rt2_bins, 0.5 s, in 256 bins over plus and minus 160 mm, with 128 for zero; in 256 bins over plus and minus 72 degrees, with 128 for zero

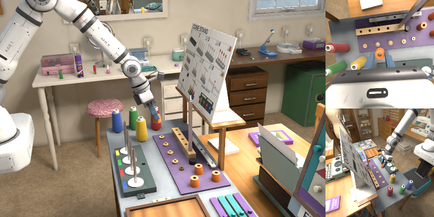R 655 -48 162, 37 -2 -93, -8 -100 -1, 29. Camera 355 -1150 671, 26 88 -39, 95 -30 -3

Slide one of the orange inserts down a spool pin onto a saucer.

0 48 127 157 128 136 130 199
